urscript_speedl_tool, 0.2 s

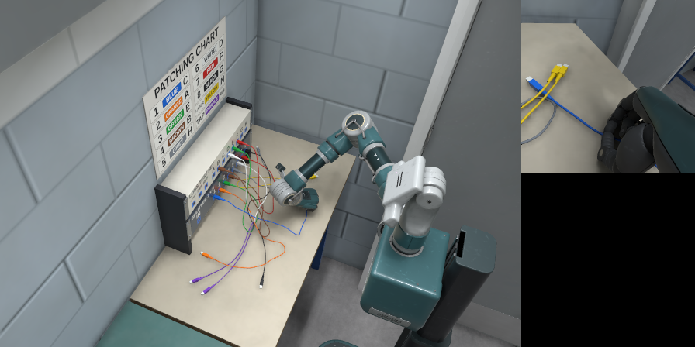R 209 1348 1148, -3 94 34, 97 -5 23, 0, tips 18 39 107, 19 51 108, 7 44 67, -10 41 59, -21 40 54. Base. Camera 1345, 3 72 69, 100 -4 0

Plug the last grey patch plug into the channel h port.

speedl(in_tool([-0.097, 0.029, -0.026, 0.08, -0.10, -0.21]), a=5)
rq_move(255)
set_thumb([0.000, 0.000, 0.000])
set_index([0.001, 0.007, 0.003])
set_middle([0.000, 0.000, 0.000])
set_ring([0.000, 0.000, 0.000])
set_little([-0.002, 0.000, 0.005])
set_base([0.000, 0.000, 0.00])
